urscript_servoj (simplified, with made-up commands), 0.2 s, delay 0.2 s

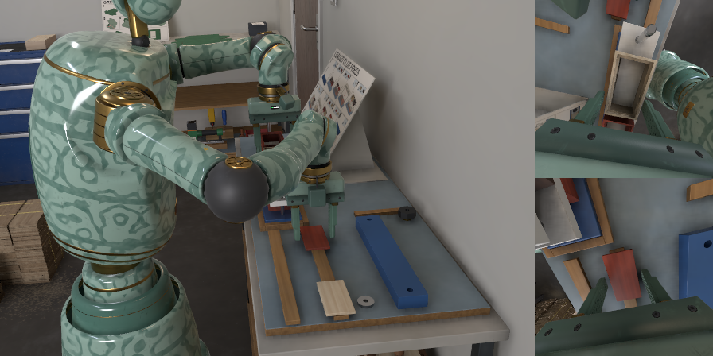R joints 92 58 -84 121 117 -109 9, 454 -250 39, 0 0 -100, 100 -2 0, 60. L joints 110 3 -83 102 136 -118 49, 405 -59 150, 0 0 -100, -100 1 0, 66. Torso joints 199. Base. Camera 279 -1198 572, 8 92 -39, 99 -11 -5
right: servoj([1.5989, 1.0170, -1.4583, 2.1182, 2.0347, -1.9015, 0.1527])
right: rq_move(116)
left: servoj([1.9214, 0.0495, -1.4541, 1.7825, 2.3684, -2.0530, 0.8491])
left: rq_move(102)
set_torso([0.199])
set_base([0.000, 0.000, 0.0000])

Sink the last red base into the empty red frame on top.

right: servoj([1.5941, 1.0160, -1.4584, 2.1147, 2.0297, -1.8983, 0.1485])
right: rq_move(153)
left: servoj([1.9546, 0.0462, -1.4496, 1.7749, 2.4004, -2.0572, 0.8550])
set_base([0.000, 0.000, -0.0003])
